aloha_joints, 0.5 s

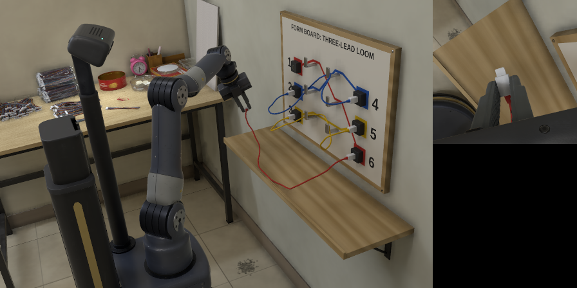R joints -42 24 60 -15 78 -31, 489 308 150, 39 0 -92, 89 -28 37, 15. Torso joints 193. Base. Camera -173 -1193 844, 30 84 -45, 92 -38 -9
[-0.729, 0.422, 1.050, -0.264, 1.370, -0.545, 0.14, 0.193, 0.000, 0.000, 0.000]

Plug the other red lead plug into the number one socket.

[-0.819, 0.464, 0.916, -0.638, 1.566, -0.364, 0.00, 0.193, 0.000, 0.000, 0.000]
